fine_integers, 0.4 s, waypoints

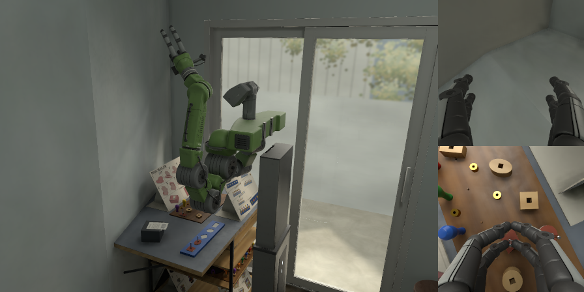R 532 -449 55, -16 -36 -92, -91 41 0, 0, tips 18 -6 147, 18 7 147, -18 8 147, -18 -11 147. L 263 286 1102, 66 -31 68, 26 -76 -60, 126, tips 18 74 147, 18 -74 147, -18 -74 147, -18 74 147. Base. Camera -499 1479 1099, 40 -87 -28, -91 -42 2
53151,-44891,5461,15198,-23414,3130,0,1842,-624,14678,1842,712,14712,-1842,824,14722,-1842,-1091,14673,26266,28629,110244,-8407,7055,-24317,12610,1842,7397,14660,1842,-7395,14661,-1842,-7394,14661,-1842,7401,14658,0,0,0

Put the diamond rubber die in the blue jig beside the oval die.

53065,-44777,6169,15248,-23378,3136,0,1842,-314,14488,1842,182,14427,-1842,244,14435,-1842,-608,14473,26285,28615,110245,-8420,7049,-24320,12610,1842,7401,14657,1842,-7408,14653,-1842,-7408,14653,-1842,7409,14653,-3,-2,-1
